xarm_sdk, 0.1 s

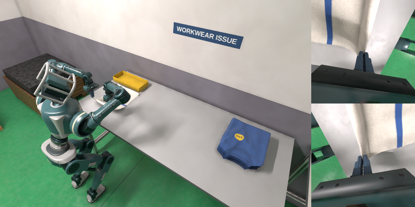R 375 -101 901, -6 -1 -100, 100 -1 -6, 4. L 373 145 900, -3 0 -100, -100 0 3, 4. Base. Camera -340 -1067 1923, 62 43 -66, 58 -82 0
right.set_servo_cartesian([375.0, -101.1, 901.1, -176.3, 0.7, 89.3])
right.set_gripper_position(33)
left.set_servo_cartesian([373.0, 144.6, 899.8, 178.1, -0.2, -89.9])
left.set_gripper_position(28)
base.move(0.0, 0.0, 0.0)

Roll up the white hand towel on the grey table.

right.set_servo_cartesian([365.8, -101.2, 890.6, -173.1, 0.6, 89.4])
right.set_gripper_position(43)
left.set_servo_cartesian([364.2, 144.9, 889.4, 174.6, -0.3, -89.9])
left.set_gripper_position(3)
base.move(0.0, 0.1, 0.0)
